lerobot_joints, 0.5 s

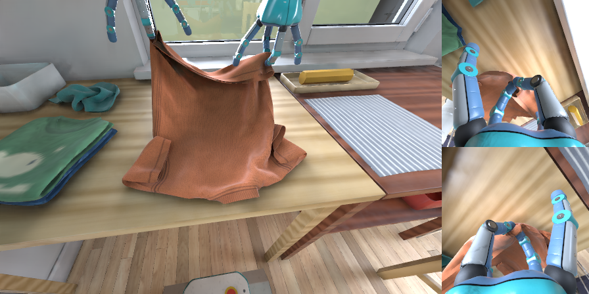R joints 84 45 -81 84 86 -76 -121, 550 -179 133, 13 0 -99, -99 4 -13, 1, tips 0 -9 121, 75 0 122, 0 5 119, -75 0 122. L joints 96 29 -86 66 -87 77 66, 583 79 188, 17 0 -99, 97 16 17, 0, tips 0 4 120, 76 0 122, 0 -5 118, -78 0 121. Torso joints 401. Base. Head -8 45. Camera 158 -11 254, 70 -10 -71, -14 -99 0
{"right_j1.pos": 84.0, "right_j2.pos": 44.6, "right_j3.pos": -80.8, "right_j4.pos": 83.8, "right_j5.pos": 85.7, "right_j6.pos": -76.1, "right_j7.pos": -120.8, "right_grip.pos": 1, "right_thumb_x.pos": 0.0, "right_thumb_y.pos": -9.0, "right_thumb_z.pos": 120.7, "right_index_x.pos": 75.3, "right_index_y.pos": 0.0, "right_index_z.pos": 122.1, "right_middle_x.pos": 0.0, "right_middle_y.pos": 5.2, "right_middle_z.pos": 118.9, "right_ring_x.pos": -75.5, "right_ring_y.pos": 0.0, "right_ring_z.pos": 121.8, "left_j1.pos": 96.5, "left_j2.pos": 28.7, "left_j3.pos": -85.6, "left_j4.pos": 66.1, "left_j5.pos": -87.0, "left_j6.pos": 77.0, "left_j7.pos": 65.9, "left_grip.pos": 0, "left_thumb_x.pos": 0.0, "left_thumb_y.pos": 3.8, "left_thumb_z.pos": 119.5, "left_index_x.pos": 75.6, "left_index_y.pos": 0.0, "left_index_z.pos": 121.7, "left_middle_x.pos": 0.0, "left_middle_y.pos": -4.9, "left_middle_z.pos": 117.8, "left_ring_x.pos": -78.3, "left_ring_y.pos": 0.0, "left_ring_z.pos": 121.2, "t1.pos": 400.6, "forward.pos": 0.0, "left.pos": 0.0, "turn_left.pos": 0.0, "pan.pos": -8.0, "tilt.pos": 45.0}

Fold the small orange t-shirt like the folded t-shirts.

{"right_j1.pos": 83.1, "right_j2.pos": 43.4, "right_j3.pos": -81.4, "right_j4.pos": 80.9, "right_j5.pos": 81.0, "right_j6.pos": -72.2, "right_j7.pos": -121.4, "right_grip.pos": 0, "right_thumb_x.pos": 0.0, "right_thumb_y.pos": 0.7, "right_thumb_z.pos": 114.9, "right_index_x.pos": 74.5, "right_index_y.pos": 0.0, "right_index_z.pos": 122.1, "right_middle_x.pos": 0.0, "right_middle_y.pos": -7.7, "right_middle_z.pos": 110.5, "right_ring_x.pos": -74.8, "right_ring_y.pos": 0.0, "right_ring_z.pos": 121.5, "left_j1.pos": 95.5, "left_j2.pos": 26.7, "left_j3.pos": -87.0, "left_j4.pos": 62.0, "left_j5.pos": -91.6, "left_j6.pos": 72.2, "left_j7.pos": 63.8, "left_grip.pos": 0, "left_thumb_x.pos": 0.0, "left_thumb_y.pos": -18.4, "left_thumb_z.pos": 99.7, "left_index_x.pos": 75.7, "left_index_y.pos": 0.0, "left_index_z.pos": 121.6, "left_middle_x.pos": 0.0, "left_middle_y.pos": 24.1, "left_middle_z.pos": 89.9, "left_ring_x.pos": -78.2, "left_ring_y.pos": 0.0, "left_ring_z.pos": 121.2, "t1.pos": 400.6, "forward.pos": 0.0, "left.pos": 0.0, "turn_left.pos": 0.0, "pan.pos": -8.2, "tilt.pos": 44.9}
